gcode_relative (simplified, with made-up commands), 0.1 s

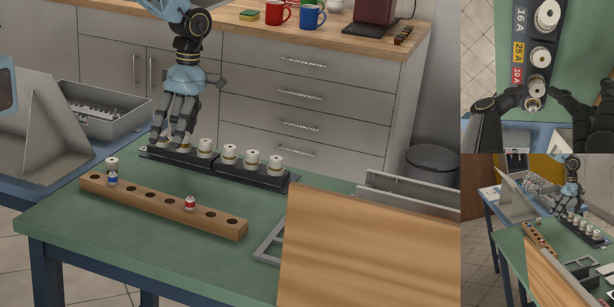R 855 64 84, -7 -2 -100, -98 -20 7, 40, tips 0 -33 176, 30 119 162, 0 31 178, -30 119 162. Camera -410 -792 742, 79 45 -43, 51 -86 5

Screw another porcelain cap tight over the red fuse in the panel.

G91 G1 X-0.5 Y-0.2 Z1.1 A0.0 B0.0 C9.6 S41.2
